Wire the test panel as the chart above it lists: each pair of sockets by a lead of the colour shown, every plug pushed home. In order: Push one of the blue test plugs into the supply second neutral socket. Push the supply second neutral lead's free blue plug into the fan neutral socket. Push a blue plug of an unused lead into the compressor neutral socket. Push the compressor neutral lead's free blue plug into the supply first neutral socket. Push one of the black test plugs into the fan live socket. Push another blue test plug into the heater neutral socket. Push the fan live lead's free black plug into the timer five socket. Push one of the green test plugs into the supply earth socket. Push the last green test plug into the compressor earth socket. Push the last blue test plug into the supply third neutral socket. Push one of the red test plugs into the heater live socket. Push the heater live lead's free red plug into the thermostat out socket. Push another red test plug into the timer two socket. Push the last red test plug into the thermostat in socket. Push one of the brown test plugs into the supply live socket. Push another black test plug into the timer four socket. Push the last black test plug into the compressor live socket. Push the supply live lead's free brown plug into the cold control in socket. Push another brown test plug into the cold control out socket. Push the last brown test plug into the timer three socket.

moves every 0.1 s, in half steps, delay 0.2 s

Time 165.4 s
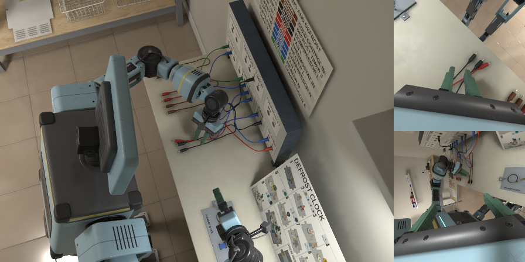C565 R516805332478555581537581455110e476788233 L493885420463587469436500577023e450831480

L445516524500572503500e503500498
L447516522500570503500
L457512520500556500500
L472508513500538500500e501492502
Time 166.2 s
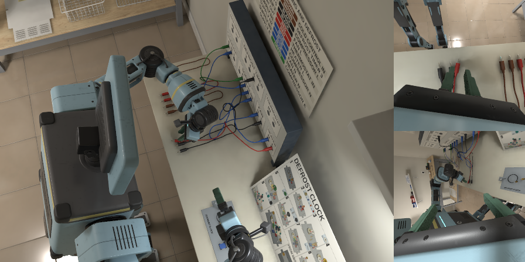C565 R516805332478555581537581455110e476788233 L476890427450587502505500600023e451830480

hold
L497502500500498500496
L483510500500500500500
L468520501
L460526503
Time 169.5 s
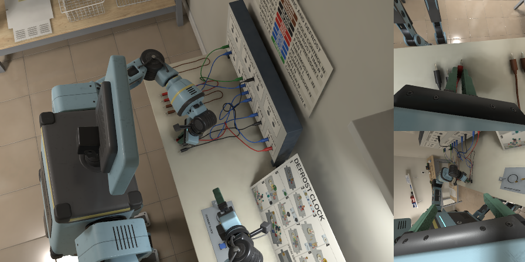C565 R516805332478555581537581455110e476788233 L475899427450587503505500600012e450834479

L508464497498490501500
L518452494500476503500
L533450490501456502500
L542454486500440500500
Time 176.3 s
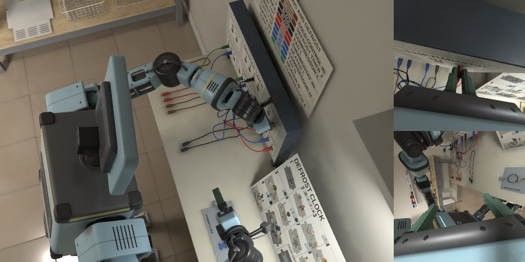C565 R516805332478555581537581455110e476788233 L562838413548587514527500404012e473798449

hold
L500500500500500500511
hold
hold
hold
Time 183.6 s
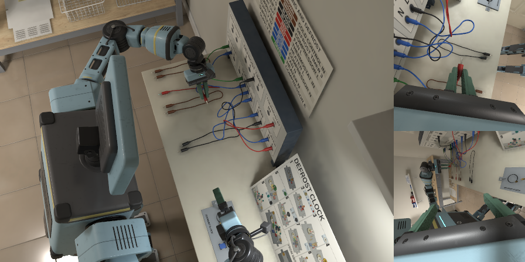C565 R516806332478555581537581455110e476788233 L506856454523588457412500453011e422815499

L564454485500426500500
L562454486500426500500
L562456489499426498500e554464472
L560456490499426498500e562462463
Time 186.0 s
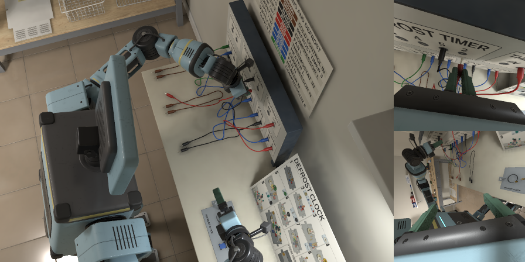C565 R516806332478555581537581455110e476788233 L543838449547587514529500404011e453801480

L504502502
L507502502
L507502502
L508502501
L510500503
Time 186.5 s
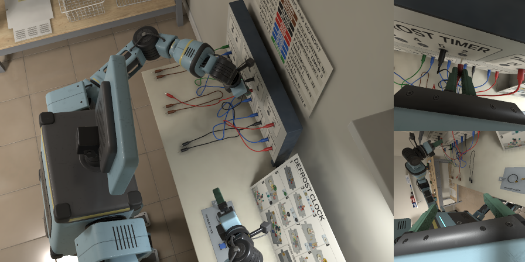C565 R516806332478555581537581455110e476788233 L544838449546587514529500404011e453801480

L510500503
L510500503
L512500503
L514500502
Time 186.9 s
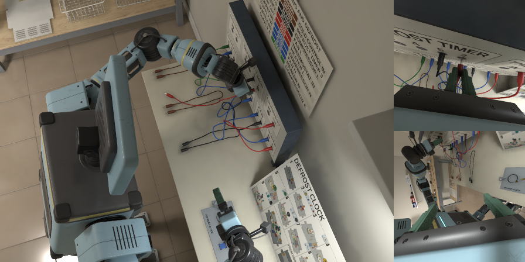C565 R516805332478555581537581455110e476788233 L546838450546588514530500405011e454801479

L514500502
L517500502500500497500
L517500502
L518500504
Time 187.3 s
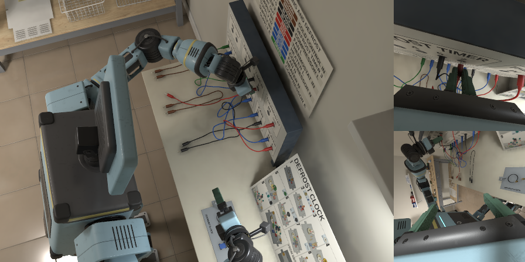C565 R516805332478555581537581455110e476788233 L548838451546588514530500405011e456802477

L521502504
L525502506
L528502507
L529502506
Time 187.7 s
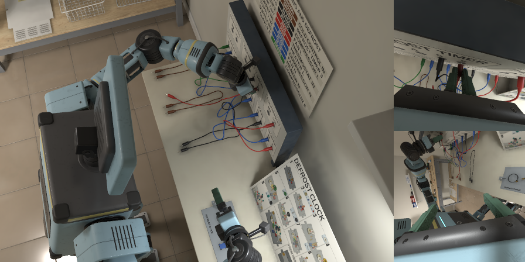C565 R515805332478555581537581455110e476788233 L549838451545588514530500405011e457802476

L506504501500500500500
L506502501499500496500
hold
hold
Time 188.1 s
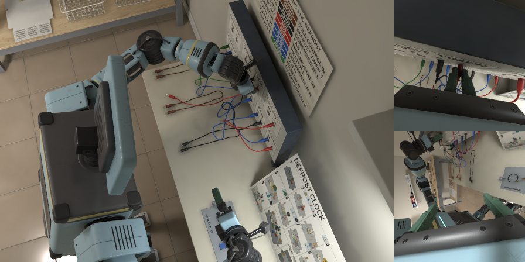C565 R516805332478555581537581455110e476788233 L550838451545588514530500405011e457802476

hold
hold
hold
L503502500500500500500
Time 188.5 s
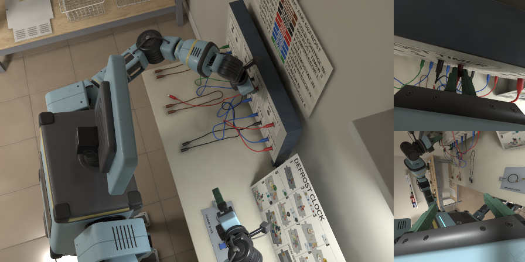C565 R516805332478555581537581455110e476788233 L550838451545588514530500405011e457802476

hold
hold
hold
L500500500
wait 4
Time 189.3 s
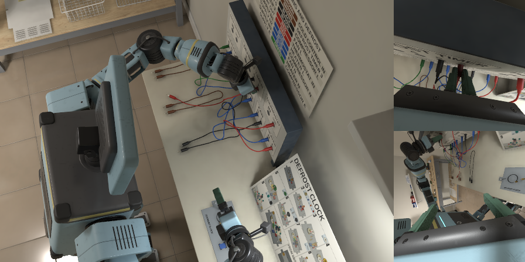C565 R516806332478555581537581455110e476788233 L550838451545588514530500404011e456802476

L500500500500500500512
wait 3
L499498498
L492492496500500497500
L479486496502498496500
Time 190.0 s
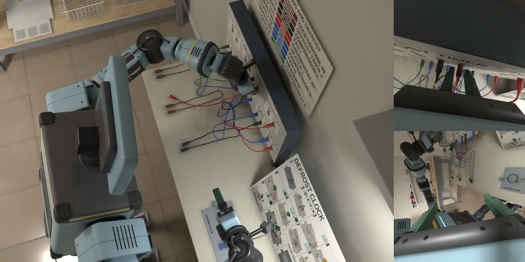C565 R516805332478555581537581455110e476788233 L550838451545588514530500404023e456802476

L460482497500494497500
L446492501500482500500
L434514515500462503500
L429536528500446503500
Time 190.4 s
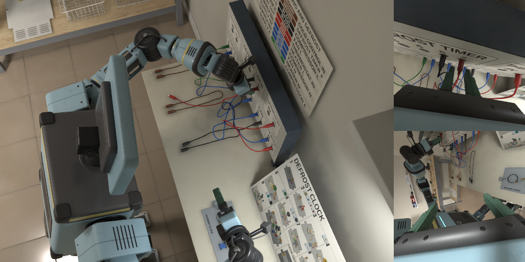C565 R516805332478555581537581455110e476788233 L543835450547587516533499406023e452801481

L425552536498434501500e477512522
L421560542498428501500e480516520
L420562540497428502500e482520516
L420564537497430502500
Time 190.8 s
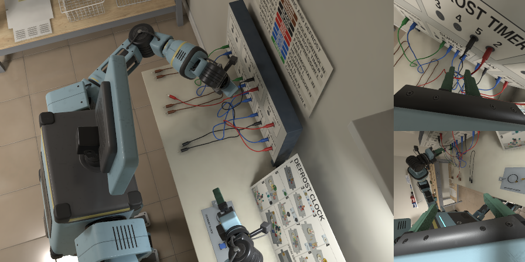C565 R516806332478555581537581455110e476788233 L527844456535588533570499428023e447804485

L421562534498434501500
L418568531500436503500
L420564527498436501500e478514517
L420566527497434500500e473510518
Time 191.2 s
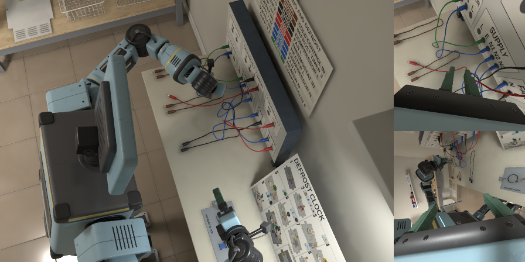C565 R516806332478555581537581455110e476788233 L509858464513588545596499473023e442811489

L420564530497432500500e470524520
L421564532496432501500e466532521
L424566532496430501500e462534519
L426562531497428500500e456532518
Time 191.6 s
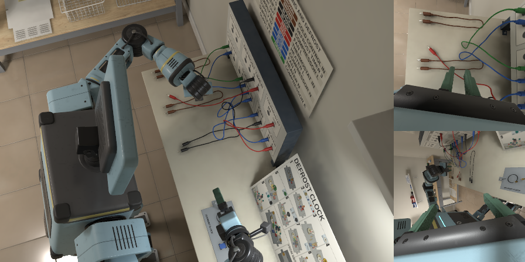C565 R516806332478555581537581455110e476788233 L490872470490589544597500523023e435815494

L429564528500430500500e454530519
L441554522500444500500e455546514
L465532514499466498500e459568506
L480518510499478498500e465580496
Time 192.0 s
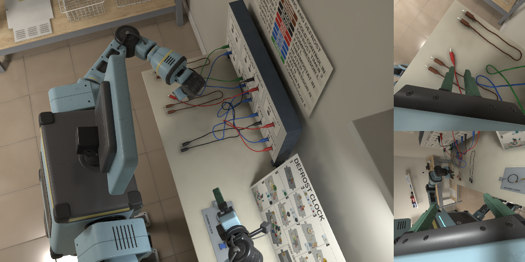C565 R516806332478555581537581455110e476788233 L474886476469589533573500569023e425823497

L483514508498484501500e473570490
L491506504e485536494
hold
hold
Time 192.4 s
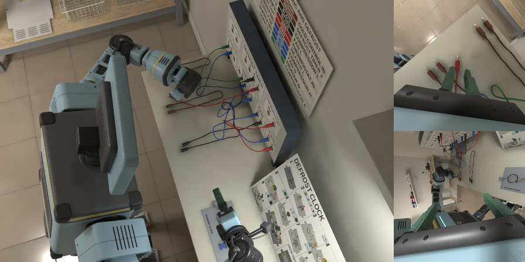C565 R516805332478555581537581455110e476788232 L469890478465590526560500580023e419837496

hold
hold
L495514504500502500503
L490528507499504498500
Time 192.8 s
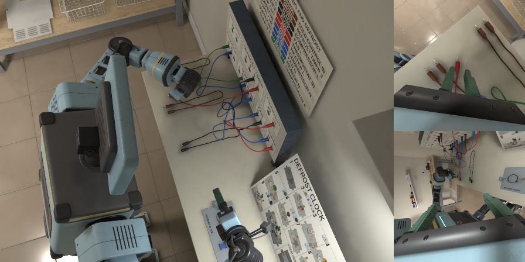C565 R516805332478555581537581455110e476788233 L469890478465590526561500579023e419837496

L488536507499504498500
L491536504
L494532502499502498500
L498522501
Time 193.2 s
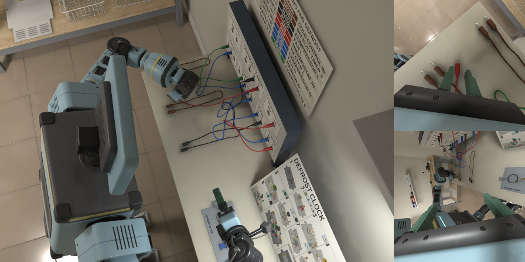C565 R516805332478555581537581455110e476788233 L467896479466590527563500578026e416838496

L500510500
L500502500
hold
hold
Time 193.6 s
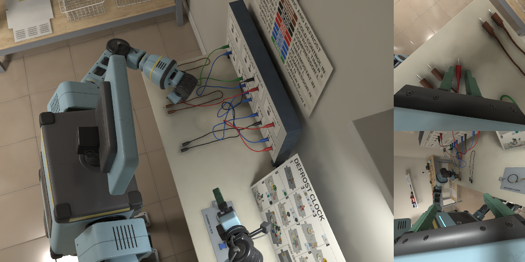C565 R516806332478555581537581455110e476788233 L467900479467591527563500578026e416839496

L500502500500500500474
hold
hold
hold
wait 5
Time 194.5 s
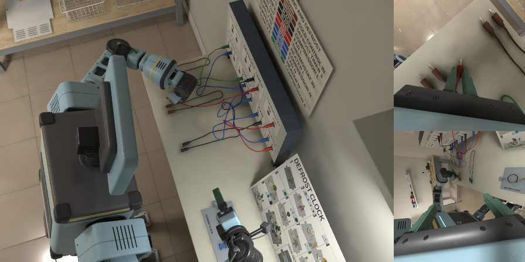C565 R516806332478555581537581455110e476788233 L467900479467591526563501578012e416839496

hold
hold
L501492502
L503480500502500499500
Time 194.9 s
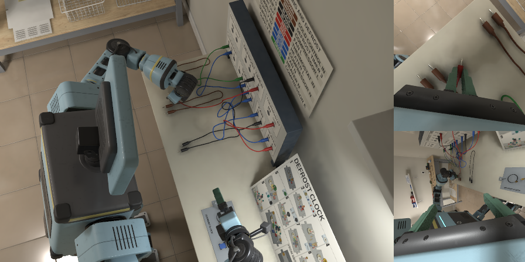C565 R516806332478555581537581455110e476788233 L467900479467591526563501578012e416839496

L511460494502506499500
L522446486500516500500
L541438474501528502500e542474493
L556436465501540502500e561456492
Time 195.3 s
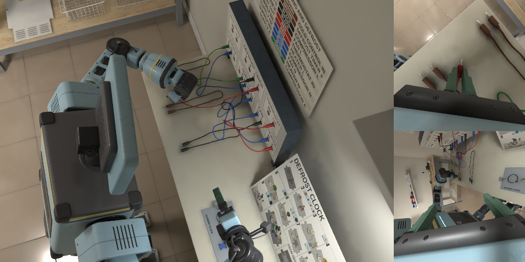C565 R516805332478555581537581455110e476788233 L469894478468591528566499575012e418837496

L566436458500546500500e568446487
L568438457500546500500e568436484
L570432457500548500500e564426479
L569436456500548500500e559424476
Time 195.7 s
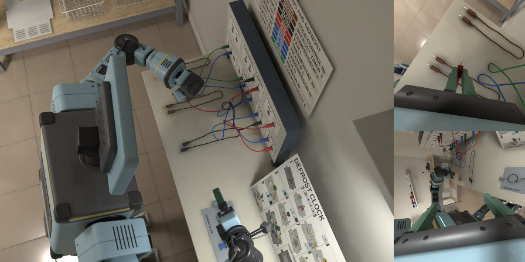C565 R516806332478555581537581455110e476788233 L481880471478590537586500552012e432826494

L571434454499548498500e554416472
L569438456500548500500e549416466
L571438454500548500500e544426462
L572442449500550500500e540452463
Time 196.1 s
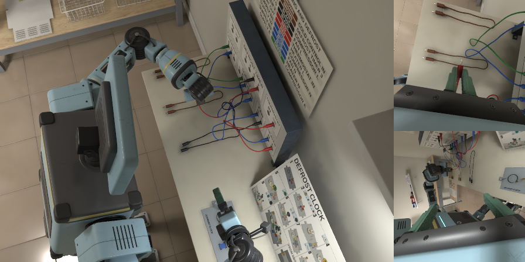C565 R516806332478555581537581455110e476788233 L497865461493590542598500517012e445808487

L572450443500552500500e538470461
L576450441500552497500e536474461
L577454440499554498500e536476458
L574456439500554500500e533478458
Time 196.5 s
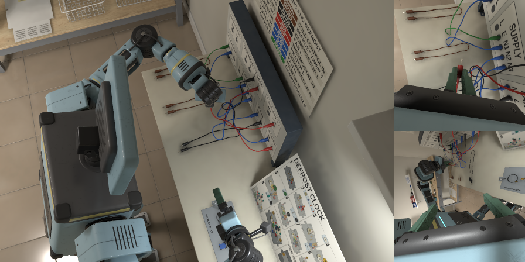C565 R516805332478555581537581455110e476788233 L514853450509590542598500479012e454799478

L573454440502556499500
L572454439500558497500
L568458441499564498500
L565458444500568500500
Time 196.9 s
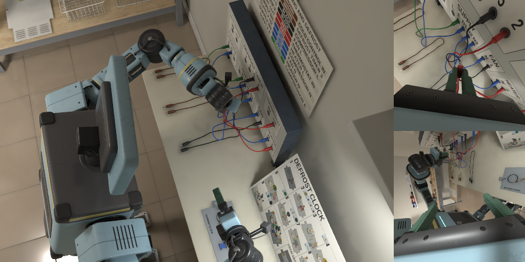C565 R516805332478555581537581455110e476788233 L531843437525590535580500441012e461795469

L557468450500564500500
L552478456500558497500
L541496472500540497500
L528514487500522500500
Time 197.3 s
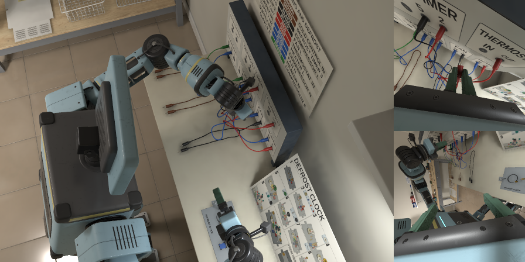C565 R516806332478555581537581455110e476788233 L545835425539590518543500410012e465794463

L518520497
L511516502
hold
hold
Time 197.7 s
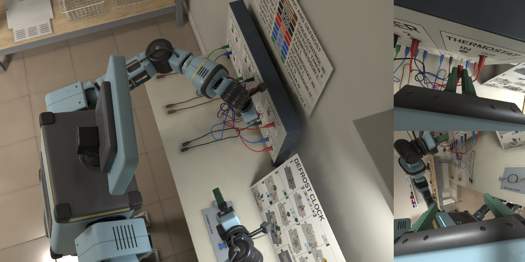C565 R516806332478555581537581455110e476788233 L551837423541590512529500404012e467797461

hold
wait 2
L503502500
L506502501
L508504501
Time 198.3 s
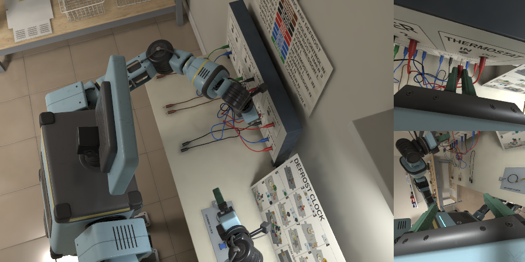C565 R516805332478555581537581455110e476788233 L551838423541590512529500404012e467797461

L511502502
L512500503
L511498504
L511500504
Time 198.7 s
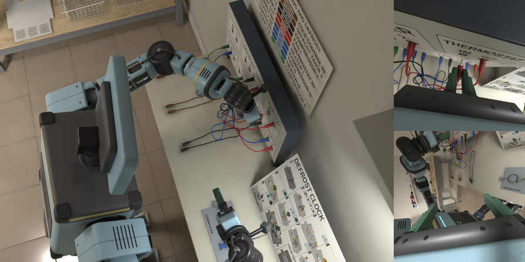C565 R516806332478555581537581455110e476788233 L553838423541590512529500404012e468797460

L510500503
L511500502
L512500503
L512502503
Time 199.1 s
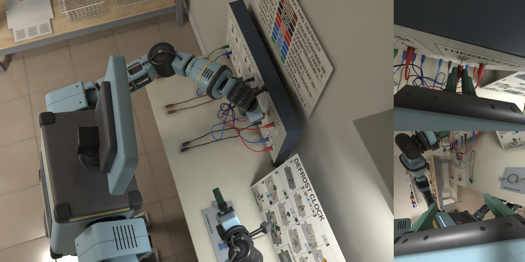C565 R516805332478555581537581455110e476788233 L555838424541590513529500404012e468798458

L515502504
L515502504
L515502504
L519502506
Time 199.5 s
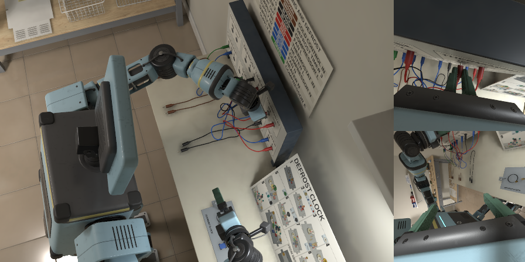C565 R516805332478555581537581455110e476788233 L557838425541590513529500404012e469798457

L522502506
L525502506
L524502505
L506502501500500500500
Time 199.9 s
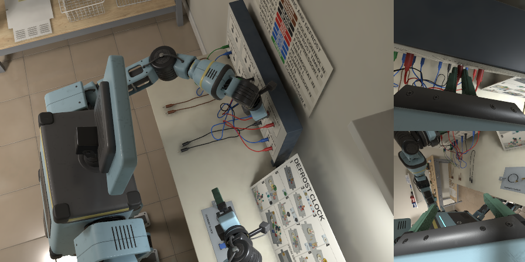C565 R516805332478555581537581455110e476788233 L558838425540591513529500404012e470798455

L506502501500500497500
hold
hold
hold
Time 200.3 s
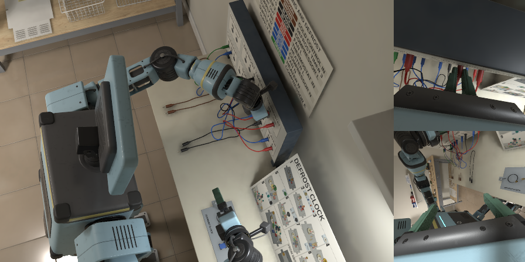C565 R516805332478555581537581455110e476788233 L558838425539591513529501404012e470798455

hold
L503502500500500500500
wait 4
L500500500
hold
hold
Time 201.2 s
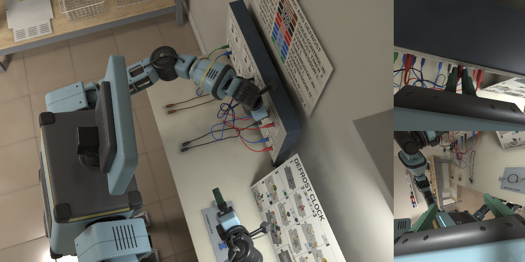C565 R516805332478555581537581455110e476788233 L558838425540591513529501404012e470798455

hold
L500500500500500500511
hold
hold
hold
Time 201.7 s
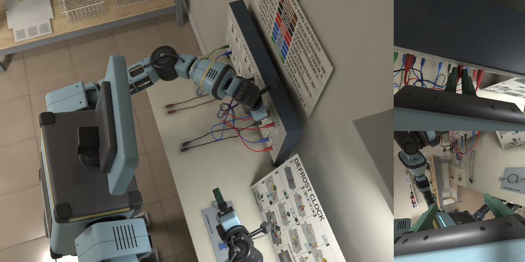C565 R516805332478555581537581455110e476788233 L558838425540591513529501404022e470798455

L499498498
L492494496500500497500
L479488496499502496500
L462482499498508497500
L447484510499518498500
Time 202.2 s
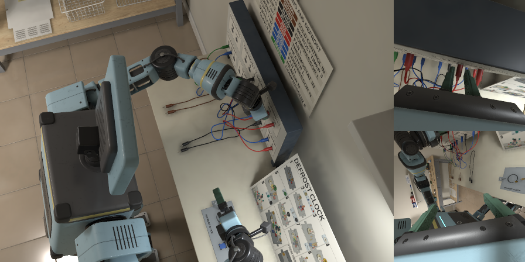C565 R516806332478555581537581455110e476788233 L557837424541590513529500404023e469797458

L440502527502532499500
L438522547502546499500
L434534559500556500500e424528595
L434540565500562500500
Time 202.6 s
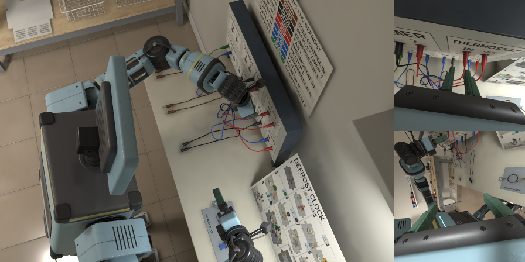C565 R516806332478555581537581455110e476788233 L545836428544590505511500401023e458800474

L433542568499562498500
L432546569499562498500
L432542566499564498500
L432542566500564500500
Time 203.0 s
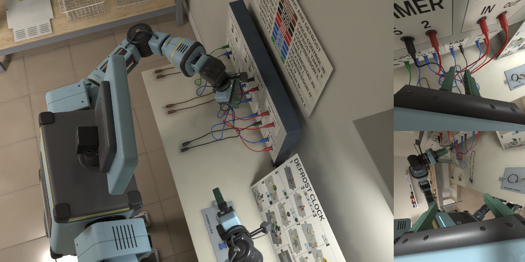C565 R516806332478555581537581455110e476788233 L530845442542589484465500406023e439808491

L430542567500564500500
L430542567500564500500
L430544570499564498500e446514521
L429544568499564498500
